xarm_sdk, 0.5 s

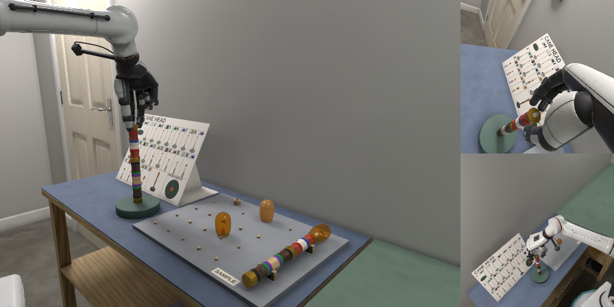R 517 282 287, 0 -1 -100, 55 84 -1, 42, tips 21 35 177, 34 98 178, 9 98 178, -14 57 94, -30 56 84. Base. Camera 220 -689 429, 54 80 -24, 83 -56 0
arm.set_servo_cartesian([517.3, 281.9, 287.0, -179.3, 0.4, 146.6])
arm.set_gripper_position(260)
arm.move_thumb(21.4, 34.7, 176.8)
arm.move_index(34.1, 97.6, 177.8)
arm.move_middle(8.8, 97.8, 178.1)
arm.move_ring(-14.2, 56.8, 93.6)
arm.move_little(-30.2, 55.5, 84.3)
base.move(0.0, 0.0, 0.0)

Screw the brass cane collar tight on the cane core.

arm.set_servo_cartesian([519.3, 281.6, 286.7, -179.4, -0.6, 186.8])
arm.set_gripper_position(263)
arm.move_thumb(21.6, 34.2, 176.7)
arm.move_middle(8.8, 97.9, 178.0)
arm.move_ring(-14.3, 56.9, 93.3)
arm.move_little(-30.2, 55.9, 83.9)
base.move(0.0, -0.1, 0.0)
